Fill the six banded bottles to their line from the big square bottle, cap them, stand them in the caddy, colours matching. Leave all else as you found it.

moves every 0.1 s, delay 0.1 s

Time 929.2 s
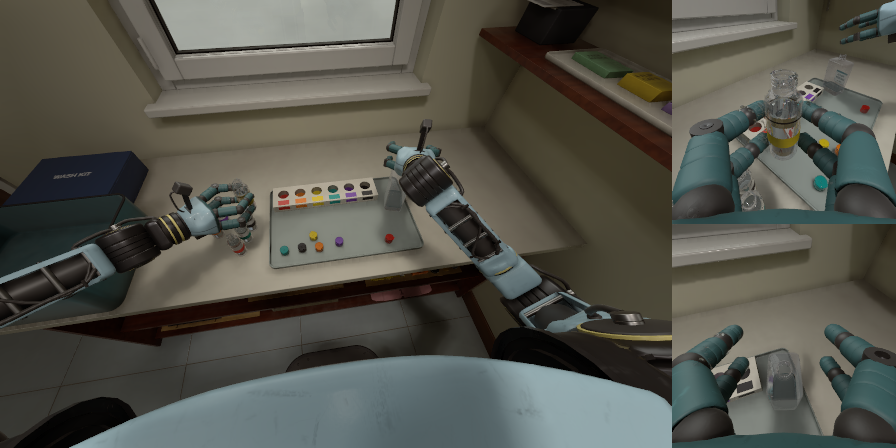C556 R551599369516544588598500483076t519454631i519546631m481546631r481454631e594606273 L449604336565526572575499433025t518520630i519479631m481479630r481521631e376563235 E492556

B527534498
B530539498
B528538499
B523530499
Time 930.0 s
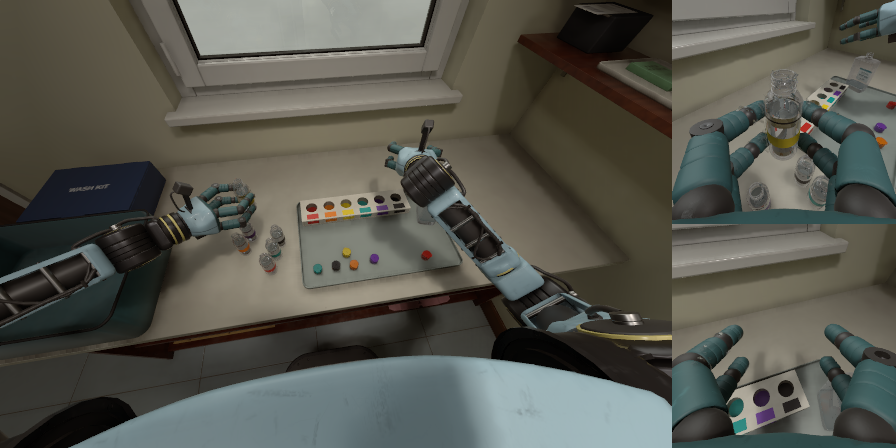C556 R550596367516544588599499483076t519454631i519546631m481546631r481454631e593603272 L448601334564526572575499433025t518520630i519479631m481479630r481521631e375560233 E492556

hold
hold
hold
hold
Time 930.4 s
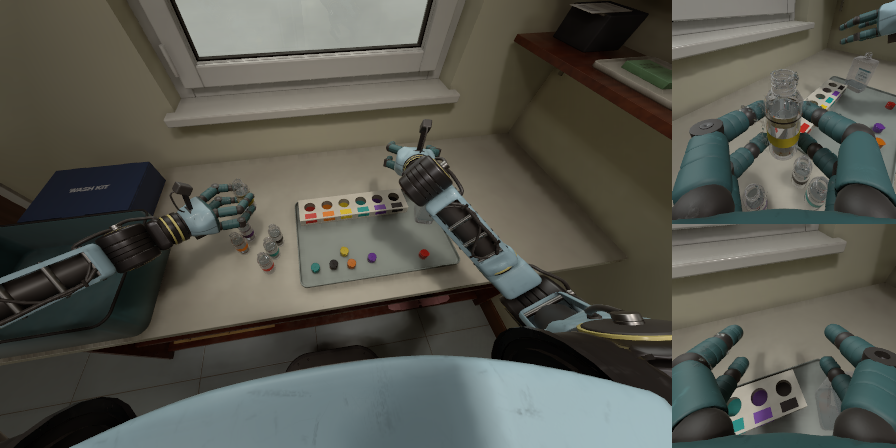C556 R547596370516544588598499482076t519454631i519546631m481546631r481454631e589603274 L445602337565526572574499433025t518520630i519479631m481479630r481521631e372560236 E492556

hold
hold
hold
hold
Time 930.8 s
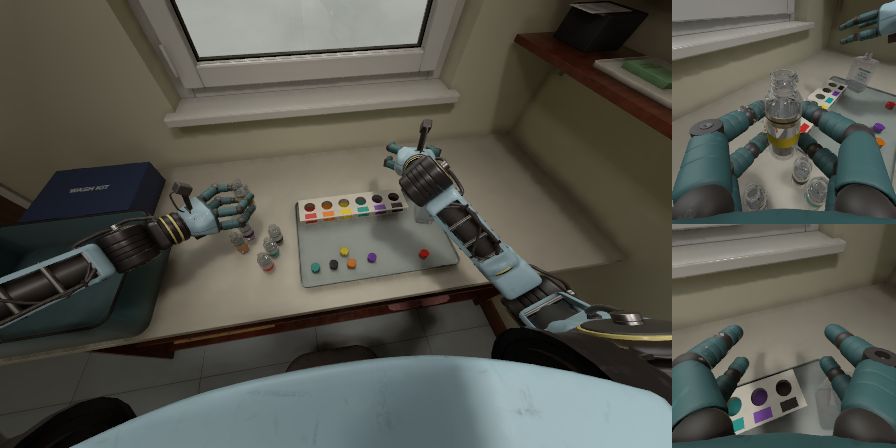C556 R547596369516544588598500482076t519454631i519546631m481546631r481454631e589603274 L445601337565526572574499433025t518520630i519479631m481479630r481521631e371560236 E492556

R495505498497496495500t500511500i500489500m500489500r500511500 L511505502
R489511497493491489500t500513500i500488500m500488500r500512500 L523511504
R480519496487483481500t500512500i500488500m500488500r500512500 L536519508
R473525494483476475500t500512500i500488500m500488500r500512500 L543524510501500500500
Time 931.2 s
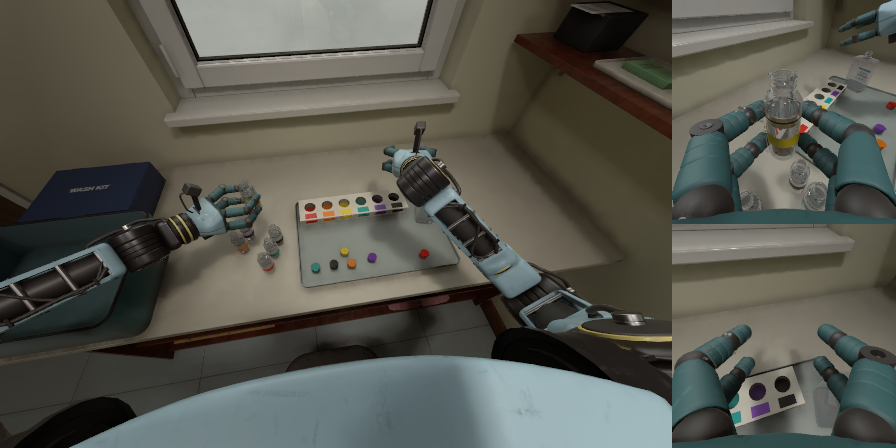C556 R544598369514547587599491489058t519464631i519538631m481538631r481463631e590603274 L449604338565526572574499433025t518520630i519479631m481479630r481521631e372563238 E492556

R467530490480468469500t500502500i500496500m500496500r500504500 L544524511
R463533486478462466500t500508499i500488498m500488498r500512498e500484522 L540521509
R462533483478457464500t500501500i500498500m500498500r500502500e499483524 L532516507
R462532480478454465500t500508499i500488498m500488498r500511498e496484524 L523512504
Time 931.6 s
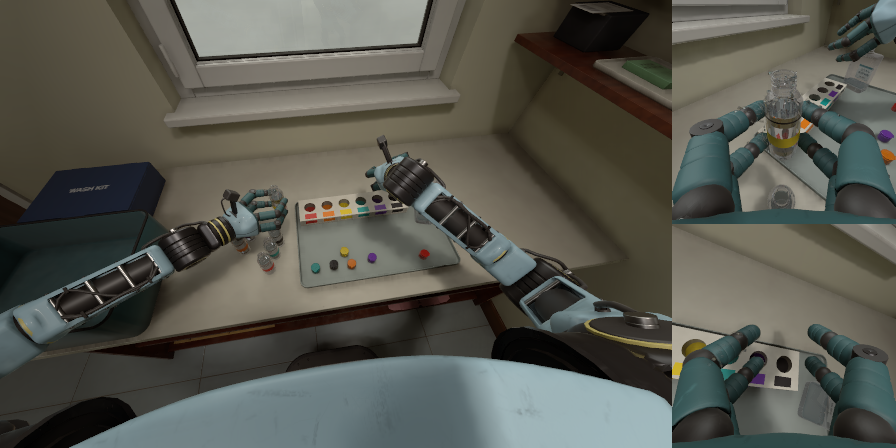C556 R532609366504563577586458530040t519472631i519528631m481528631r481473631e590599280 L463612341565525572574499433025t518520630i519479631m481479630r481521631e379579244 E492556

R464530477480452466500t500500501i500500501m500500501r500499500e494485522 L514507502
R466529475481450468500t500505499i500492498m500492498r500508498
R469527473482449469500t500498501i500503501m500503501r500497501
R471525472483447471500
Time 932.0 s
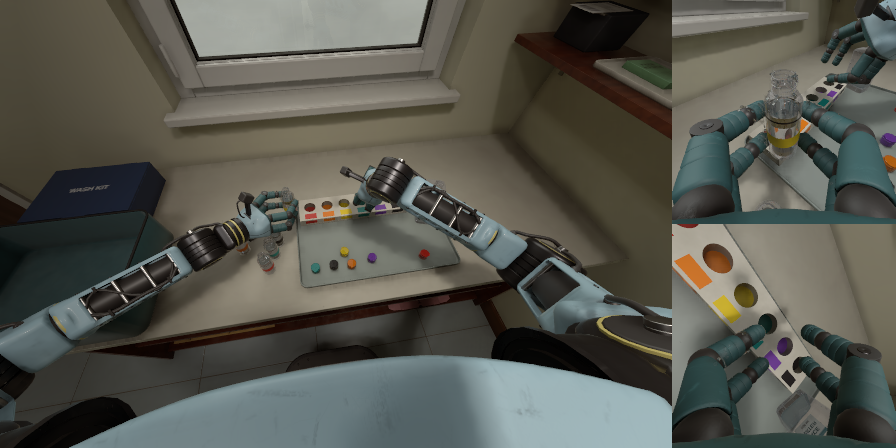C556 R520620358495580559534446577031t519476631i519523630m481522630r481477630e588594287 L468614343565525572574500433025t518520630i519479631m481479630r481521631e383585246 E492556

R475522471484446473500
R477520470484445476500t500499500
R480518469484444478500
R483517469485443480500m500501500
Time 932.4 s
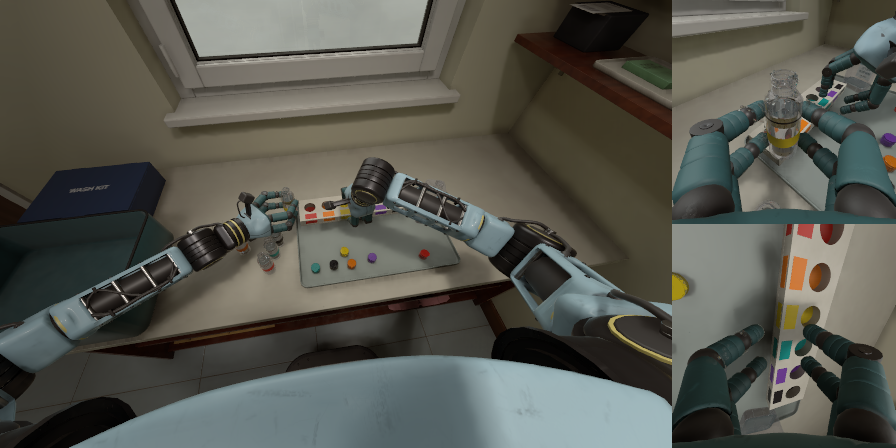C556 R511629348492592538464462585036t519474631i519526631m481526631r481474631e584591293 L468615343565525572574500433025t518520630i519479631m481479630r481521631e383585246 E492556

R486515469485442482500
R488513469485443484500
R492510471485447487500
R494508474486452490500
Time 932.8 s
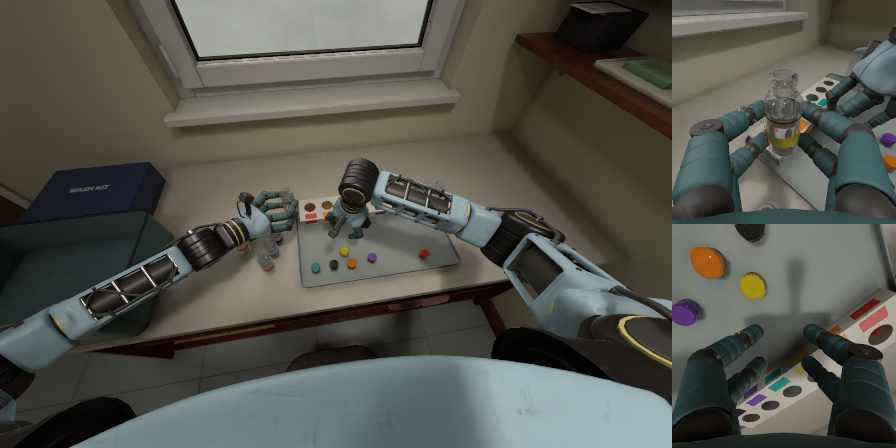C556 R506634337494599516412488546037t519473631i519526631m481526631r481474631e580587298 L468614342565525572574500433025t518520630i519479631m481479630r481521631e383585246 E492556

R497505480489461492500
R499503485492471495500
R500502491495483497500
R500500495497492499500
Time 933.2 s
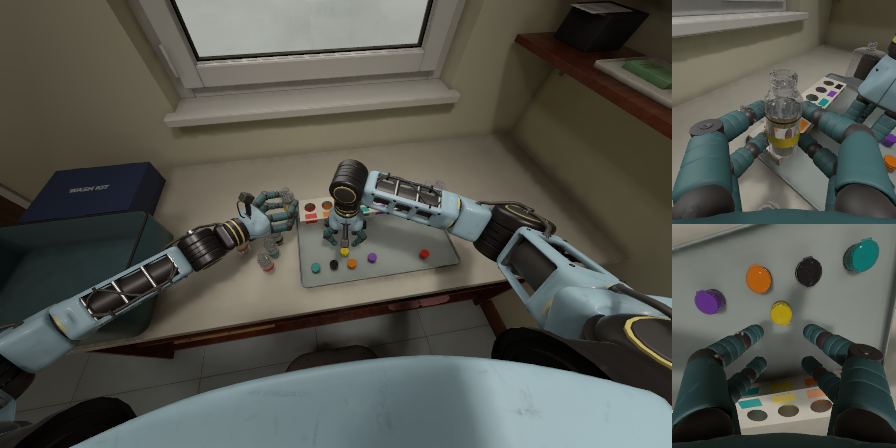C556 R505636330500600502400500504037t519473631i519526631m481526631r481474631e576586301 L468614342565525572574500433025t518520630i519479631m481479630r481521631e383585246 E492556

hold
hold
R501500499
hold
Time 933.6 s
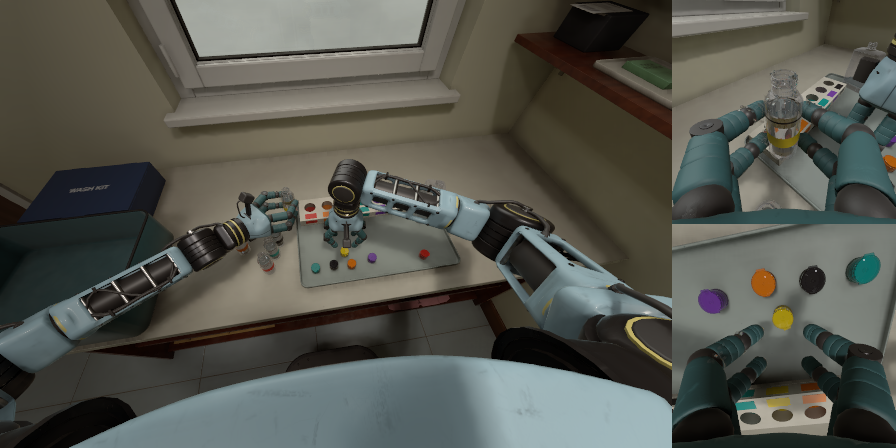C556 R505636330500600500400500500037t519473631i519526631m481526631r481474631e576585301 L468614342565525572574500433025t518520630i519479631m481479630r481521631e383585246 E492556

R501505499
R500514498e500501499
R500521498
R501523498
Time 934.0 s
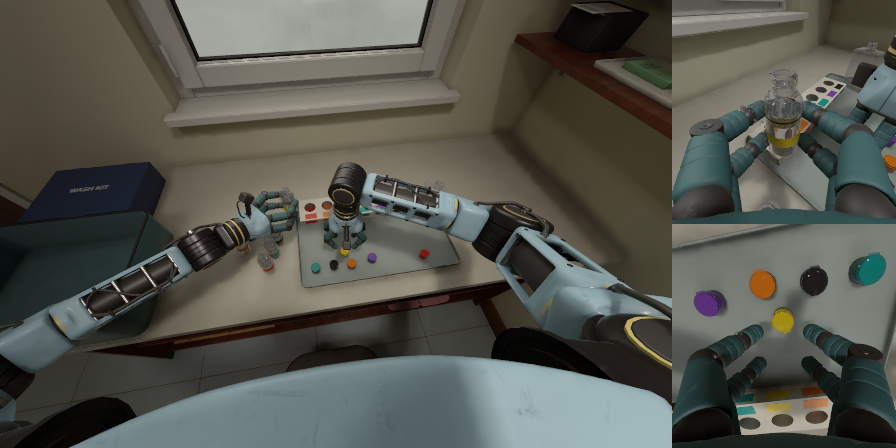C556 R505639329500600500400500500037t519473631i519526631m481526631r481474631e576586301 L468614342565525572574500433025t518520630i519479631m481479630r481521631e383585246 E492556

R501518499
R501510499
hold
hold
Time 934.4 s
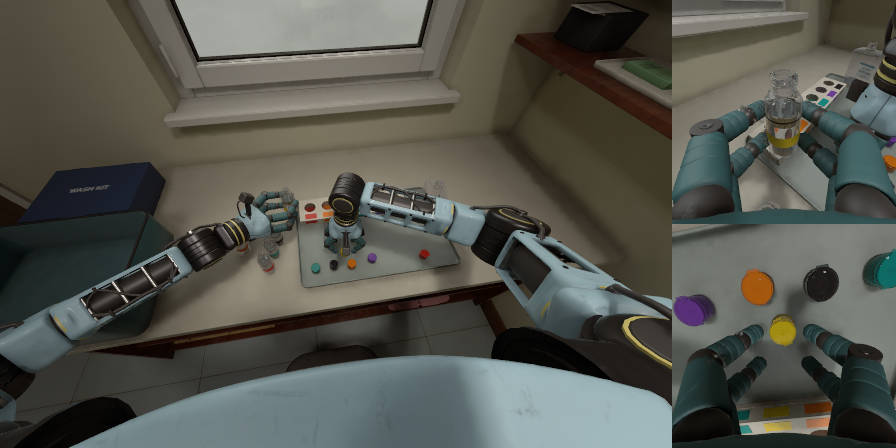C556 R505645329500600500400500500037t519473631i519526631m481526631r481474631e576587300 L468615342565525572574500433025t518520630i519479631m481479630r481521631e383585246 E492556

hold
R500500499t500506500i500494500m500494500r500506500
R500501499t500512500i500488500m500488500r500512500
Rt500512500i500488500m500488500
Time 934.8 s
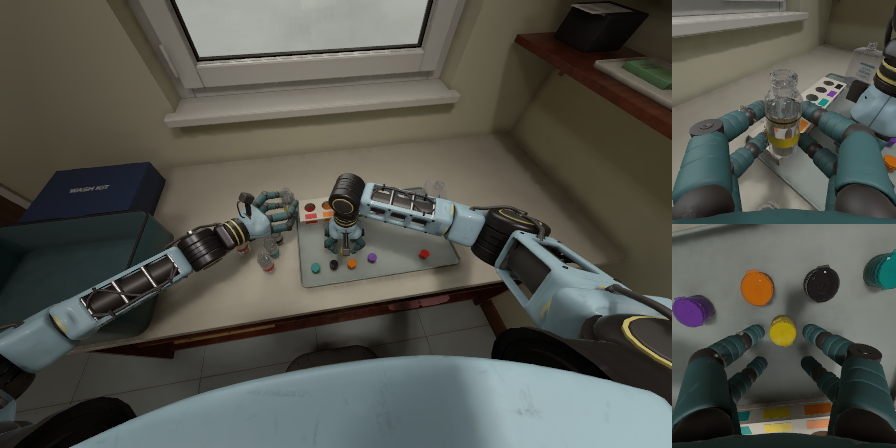C556 R505645329500600500400500500032t519476631i519524631m481524631r481476631e576587300 L468615342565525572574500433025t518520630i519479631m481479630r481521631e383585246 E492556

R501501499t500503499i500496499m500496499r500503499
R501501499t500508496i500485494m500487495r500512495
R501499499t500517492i500472486m500477488r500523488
R501486499t500523489i500466481m500470483r500530483
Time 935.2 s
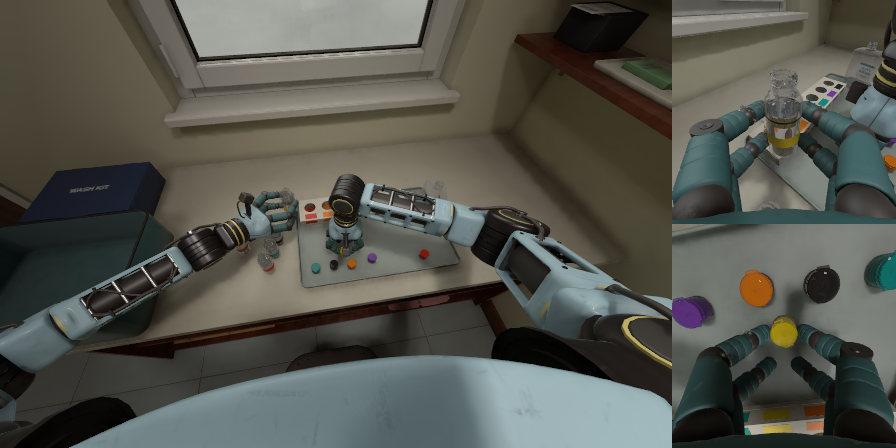C556 R505646329500600500400500500020t519482631i519518631m481512629r481487629e576588300 L468615343565525572574500433025t518520630i519479631m481479630r481521631e383585247 E492556

R500469499500499500500i500466481m500478487r500522487
R500450499500495500500t500523489i500465480m500479487r500520488
R499439499500488500500
R500446499500469500500
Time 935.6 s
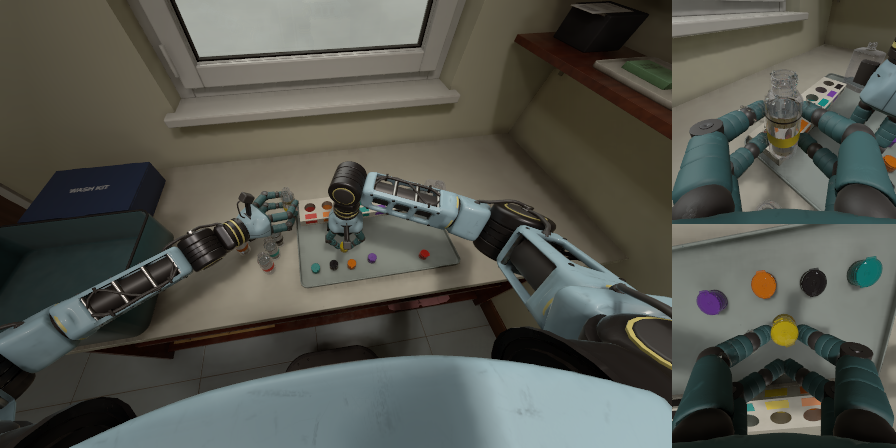C556 R505635329500600500400500497018t519484630i519517631m481505626r481495626e576585301 L468615342565525572574500433025t518520630i519479631m481479630r481521631e383585246 E492556

R500459499500449500500 L503500498
R501472499500435500500 L513506495
R501478499500430499500 L526512491
R501482499500429499500 L539519486
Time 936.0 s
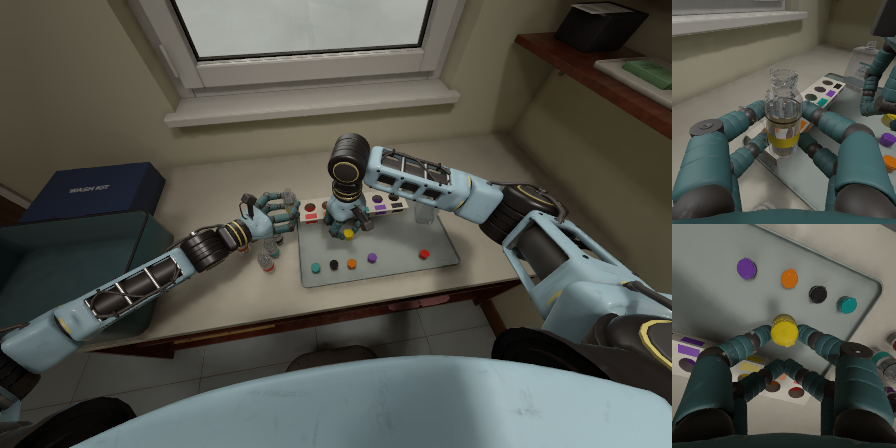C556 R505621329500600500419500442018t519484630i519517631m481505626r481495626e577578305 L470616342565525572574500433025t518520630i519479631m481479630r481521631e384586246 E492556

R500483499500429500500 L546523483
R500483499499428500500 L550525481
R500483499500428500500 L551526481
R500483498500428500500 L550525482
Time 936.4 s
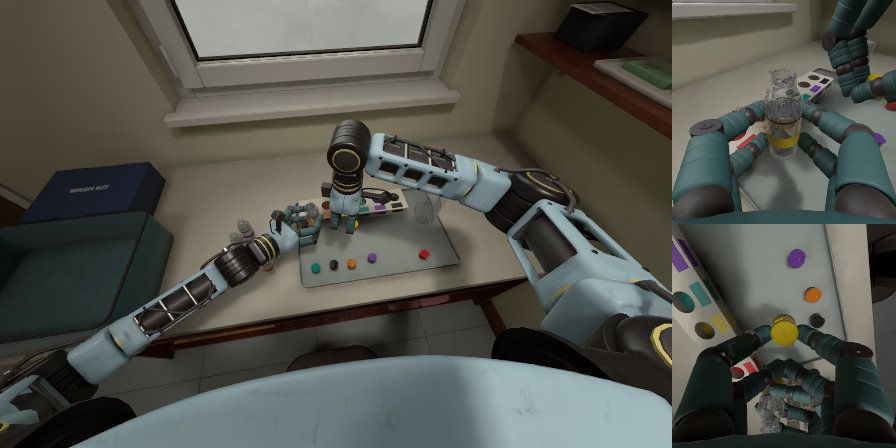C556 R505615329500600500489500401018t519484630i519517631m481505626r481495626e577572307 L486624336565525572574500433025t518520630i519479631m481479630r481521631e394600244 E492556

R498483497500429500500 L547523483
R495488495500434500500 L539519485e535522491
R492496493500441500500 L529514488e526515494
R492507493500459500500 L517508492e515508497
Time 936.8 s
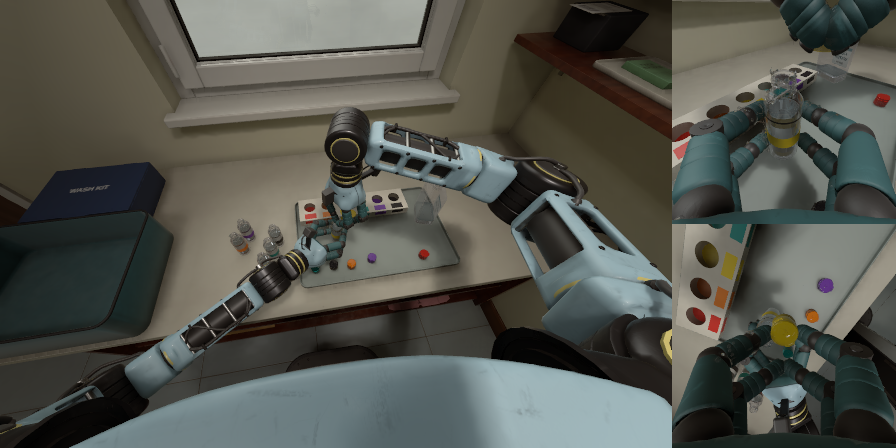C556 R503610328500600500565500424018t519484630i519517631m481505626r481495626e576567309 L501632331565525572574500433025t518520630i519479631m481479630r481521631e408611239 E492556

R495514495500477500500 L508504496e507503500
R498513498
Rt500520492i500467482m500483490r500518490
Rt500514496i500475489m500491496r500510496
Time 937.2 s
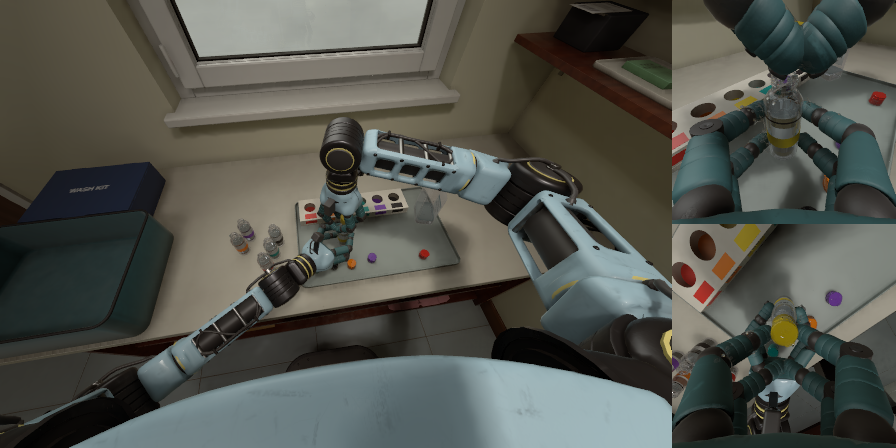C556 R502613327500600500584500445018t519484630i519517631m481505626r481495626e575568309 L504633330565525572574500433025t518520630i519479631m481479630r481521631e412613238 E492556

Rt500509498i500482493m500497499r500503499
Rt500510497
Rr500504498
Ri500483493
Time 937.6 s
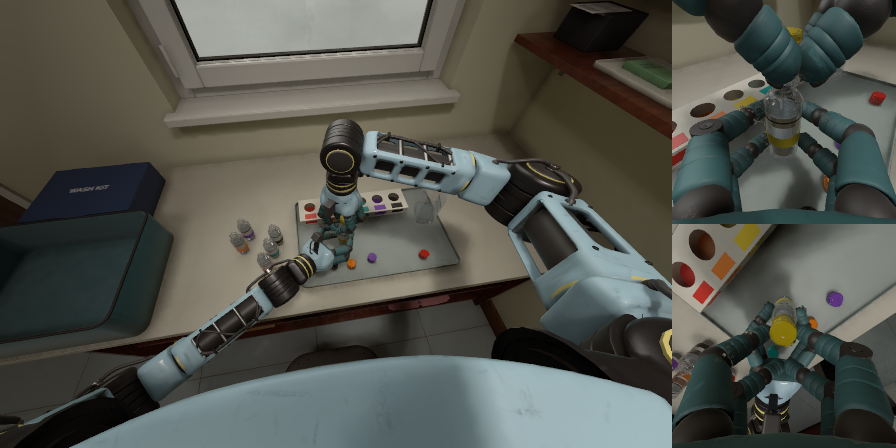C556 R502614327500600500584500445019t519482631i519517631m481506627r481494627e575568309 L504633330565525572574500433025t518520630i519479631m481479630r481521631e412613238 E492556

R500500499500499500500
R500501498
R500503498499500500500
R500504498
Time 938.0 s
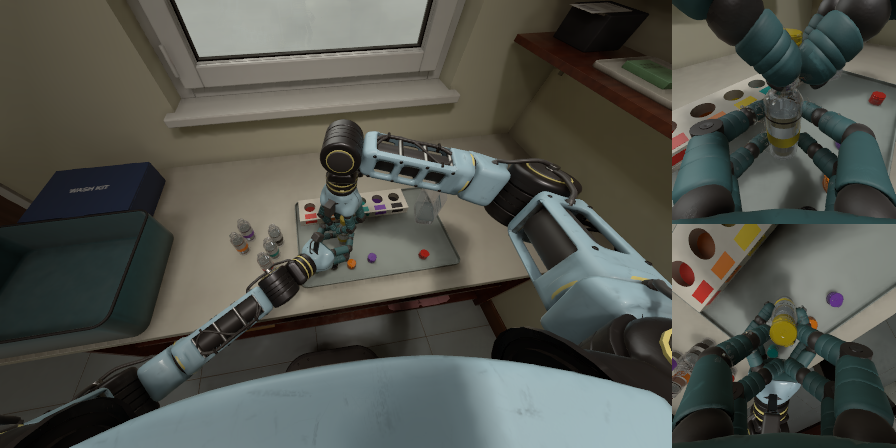C556 R502614327500600500584500446019t519482631i519517631m481506627r481494627e575568309 L504633330565525572574500433025t518520630i519479631m481479630r481521631e412613238 E492556

R500505498
R500505499
R500506499
R500506499
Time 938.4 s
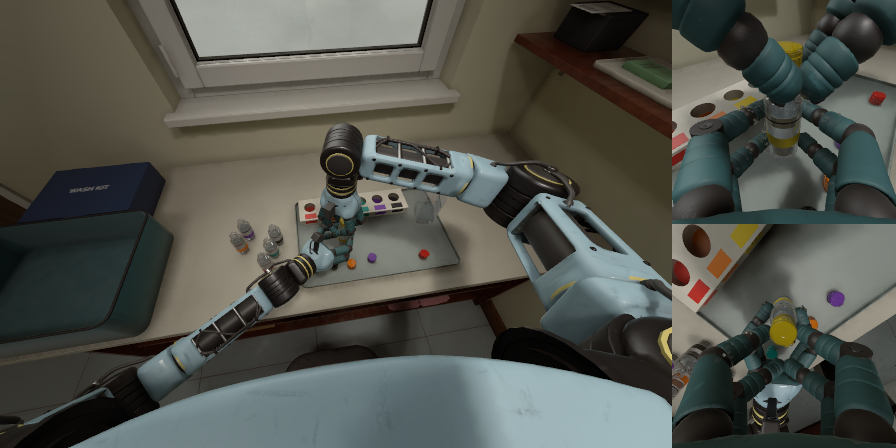C556 R502616327500600499584499446019t519482631i519517631m481506627r481494627e575569309 L504633330565525572574500433025t518520630i519479631m481479630r481521631e412613238 E492556

R500506499
R500505499
R500504499
R501504499 L500498499501500500500
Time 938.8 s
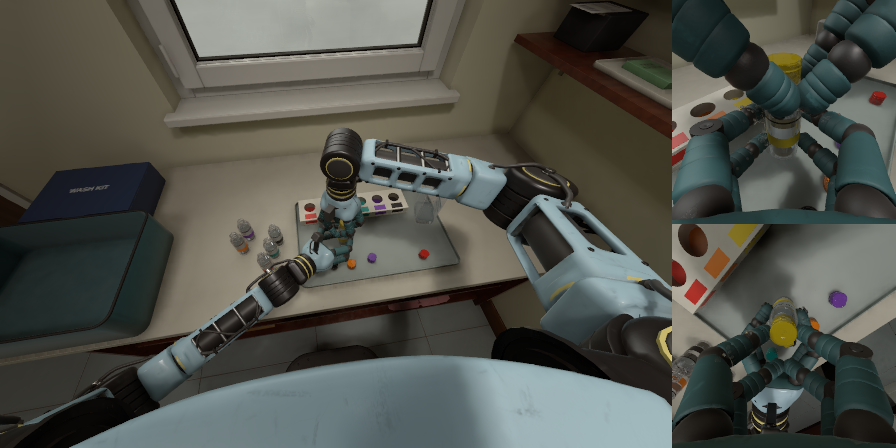C556 R502618327500600499584499446019t519482631i519517631m481506627r481494627e575570308 L504633330565525572574499433025t518520630i519479631m481479630r481521631e412613238 E492556

R500499499t500513495i500480491m500493496r500507496 L500499499500500500500
Rt500514494i500478490m500491495r500509495
Rt500514495r500509496
hold
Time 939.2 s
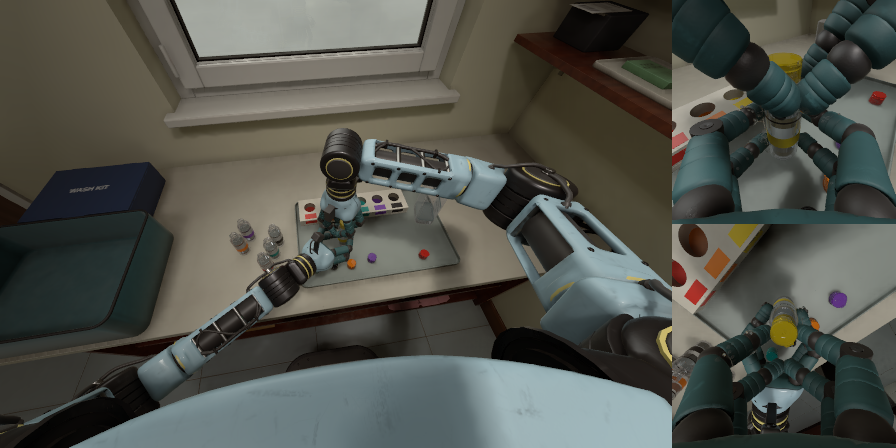C556 R502618327500600499584499446018t519483630i519517631m481506627r481494627e575570308 L504634330565525572574499433025t518520630i519479631m481479630r481521631e412613239 E492556

hold
hold
R499500501500513500500t500511496i500482493m500496498r500504498
R497500503500528500500
